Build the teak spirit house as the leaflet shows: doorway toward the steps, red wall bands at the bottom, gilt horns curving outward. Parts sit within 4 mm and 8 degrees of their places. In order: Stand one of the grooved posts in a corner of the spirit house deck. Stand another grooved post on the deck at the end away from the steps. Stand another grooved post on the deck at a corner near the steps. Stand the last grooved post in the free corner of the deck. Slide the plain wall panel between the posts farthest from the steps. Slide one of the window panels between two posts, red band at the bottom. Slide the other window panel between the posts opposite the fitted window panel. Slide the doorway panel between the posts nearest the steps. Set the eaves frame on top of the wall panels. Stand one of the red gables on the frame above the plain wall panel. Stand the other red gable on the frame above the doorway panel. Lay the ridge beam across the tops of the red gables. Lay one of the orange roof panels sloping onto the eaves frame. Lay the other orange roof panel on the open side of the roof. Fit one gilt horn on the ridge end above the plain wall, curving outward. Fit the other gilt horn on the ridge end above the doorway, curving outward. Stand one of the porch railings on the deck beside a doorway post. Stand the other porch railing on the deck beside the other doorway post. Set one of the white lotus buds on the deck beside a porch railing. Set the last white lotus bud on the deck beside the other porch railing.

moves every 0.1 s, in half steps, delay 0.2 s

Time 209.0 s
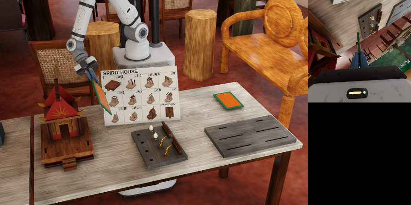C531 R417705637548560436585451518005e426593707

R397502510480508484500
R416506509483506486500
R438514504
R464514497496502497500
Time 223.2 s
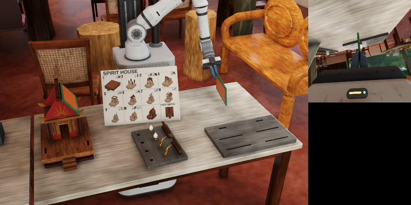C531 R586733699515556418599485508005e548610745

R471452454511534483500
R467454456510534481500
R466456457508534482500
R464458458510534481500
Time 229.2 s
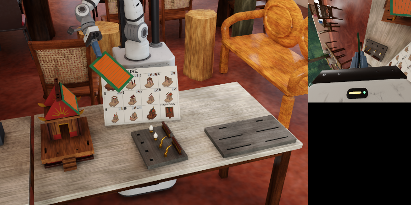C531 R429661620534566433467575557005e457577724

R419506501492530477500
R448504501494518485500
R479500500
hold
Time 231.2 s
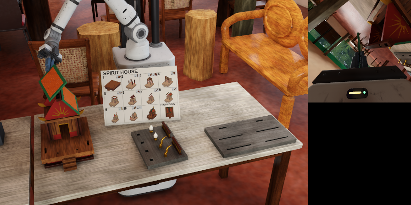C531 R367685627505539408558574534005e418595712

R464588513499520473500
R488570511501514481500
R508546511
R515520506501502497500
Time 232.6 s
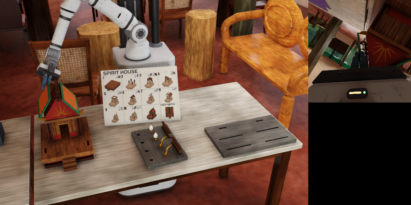C531 R360708631496539408578558522005e407606708

R519508506
R514510504
R511508503
hold
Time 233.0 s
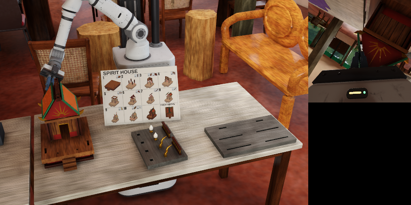C531 R364710632496539408578558521005e407606708

R503500501
hold
hold
R500500500500500500512
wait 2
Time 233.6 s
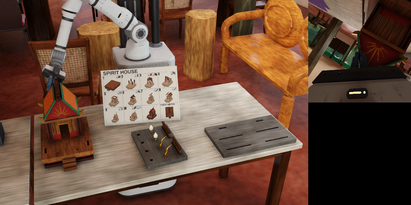C531 R364711632496539408578558521005e407606707

hold
hold
hold
hold
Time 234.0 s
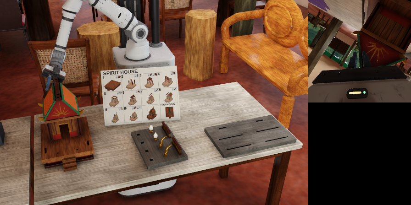C531 R364711632496539408578558521017e407606707

hold
R502492520
R501484540
R503478553
R511482553503498501500
R529498546510492501500
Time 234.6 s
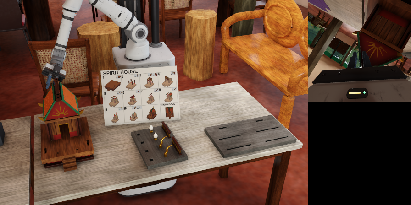C531 R365708639496539408578558521017e408603712

R549514540518486499500
R570522533523480501500
R582522530527474499500
R590518520527470499500
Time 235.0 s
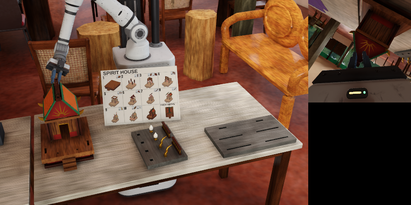C531 R372709647502547412576556531017e412598716

R592514507525468500500
R592512489524468498500
R593508475523466497500
R593504457521466498500
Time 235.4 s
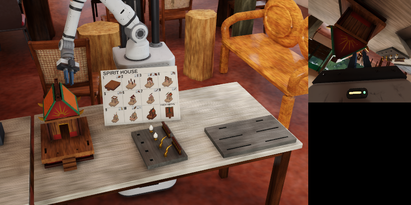C531 R391713650519562424567549556017e420593714

R593504445521468498500
R594504438521470498500
R592504434520472498500
R589506434516476500500
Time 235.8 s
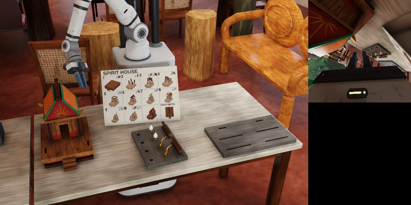C531 R413714639538574444550535579017e429592705

R587510435515478503500
R586512433515478503500
R586516433516478505500
R586520433515478508500
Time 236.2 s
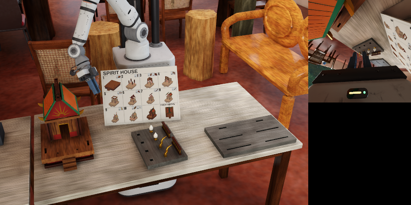C531 R429716627544580458537526589017e437594694

R587522435512480509500
R586524436510480510500
R584526436510478510500
R584530436509478513500
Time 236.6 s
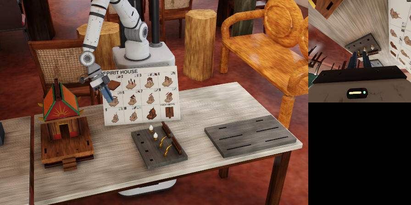C531 R449721611544587476519517597017e447599681

R584532436508478514500
R584534436506478515500
R582534437506478515500
R583536439507480517500
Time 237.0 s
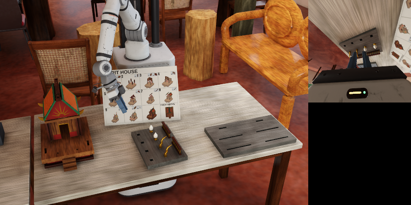C531 R465727599539591487504512599017e458608669

R584538441506480519517
R584540441504478520500
R583538444502478521500
R584538445500480525500
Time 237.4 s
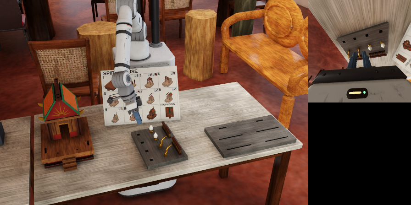C531 R484736585526597498485506599023e471620659

R585538447498482526500
R577534454498486526500
R565530460497488524500
R541530475497492515500
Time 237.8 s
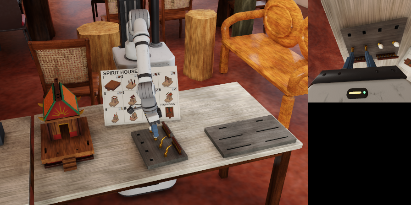C531 R501744574507600501471501596034e486635652

R519530490
R503520496498500501500
hold
hold
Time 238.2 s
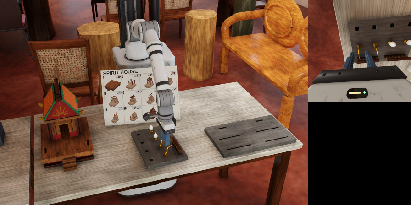C531 R507750570500600500468500595034e491644650

R501498502
hold
hold
R497520499
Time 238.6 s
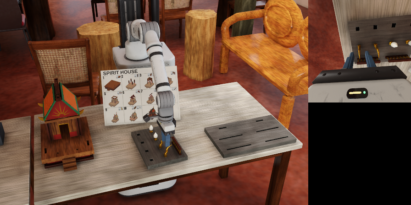C531 R507749571500600500468500595034e491643650

R496544497
R496562497501500502500
R499566498
R500562500
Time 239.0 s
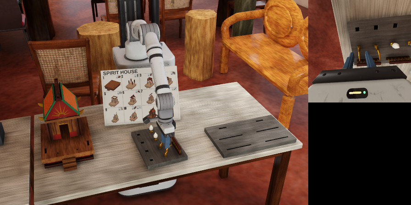C531 R507755570500600500468500595034e492649648

R500552500
R500530500
R500510500
hold
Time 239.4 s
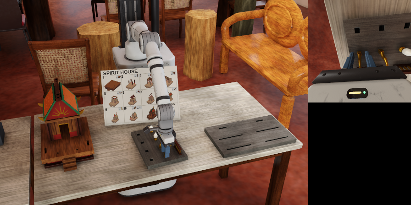C531 R507768570499600500468499595034e492657646

R498500501500500500466
R500500500
hold
hold
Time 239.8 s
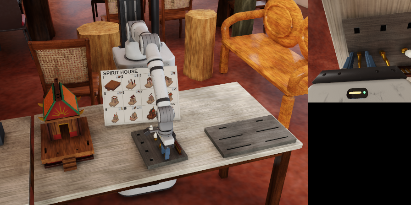C531 R506768570499600500468500595032e492657646

hold
hold
hold
hold
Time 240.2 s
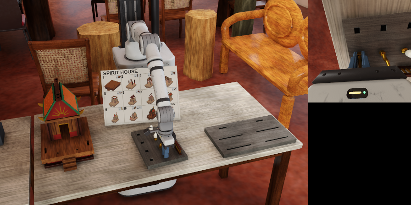C531 R507768570499600500468500595012e492657646

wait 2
R498478501500498500500
R495454503500496500500
R477432512500486500500
R456426524500478500500
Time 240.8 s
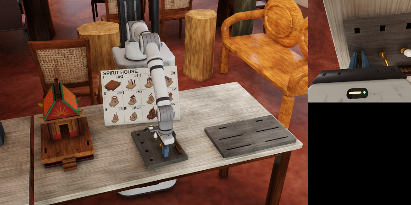C531 R506762570499600500466500594012e492654647

R432430534500472500500
R416440543500472500500
R409448547500472500500
R407450546501470502500
